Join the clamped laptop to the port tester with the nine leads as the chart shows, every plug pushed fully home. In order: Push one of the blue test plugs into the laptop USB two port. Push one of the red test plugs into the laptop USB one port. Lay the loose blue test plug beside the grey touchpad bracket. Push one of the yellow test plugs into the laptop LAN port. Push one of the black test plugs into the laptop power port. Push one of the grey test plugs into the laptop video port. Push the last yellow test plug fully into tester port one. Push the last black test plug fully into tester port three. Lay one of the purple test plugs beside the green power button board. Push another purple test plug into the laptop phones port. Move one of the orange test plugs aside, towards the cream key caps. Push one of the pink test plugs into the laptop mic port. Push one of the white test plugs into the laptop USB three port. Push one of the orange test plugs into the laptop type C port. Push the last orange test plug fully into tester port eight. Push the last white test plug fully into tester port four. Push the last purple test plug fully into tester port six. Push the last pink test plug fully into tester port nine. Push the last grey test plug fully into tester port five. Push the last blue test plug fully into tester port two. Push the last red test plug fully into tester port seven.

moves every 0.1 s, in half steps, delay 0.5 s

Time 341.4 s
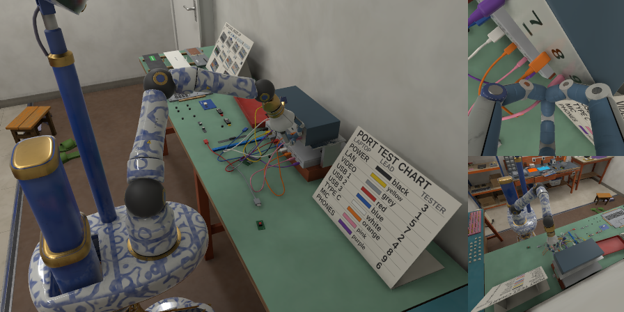C535 R552686540547587519565481426000t500493634i506504632m493507635e444617513

R500498500m525482470
R503498502
R508498503t500519483i479487478m524483473
R512500504t500517486i482489483m521484478
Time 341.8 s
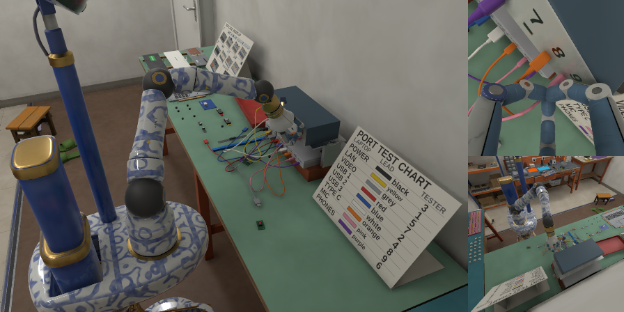C535 R552686540547586519565481426000t500494634i506504632m494507635e444616513

R515500507t500518484i480488480m523483475
R518500506t500520482i478487477m525482471
R503502502500500500500t500521481i478486476m526482470
R502502501
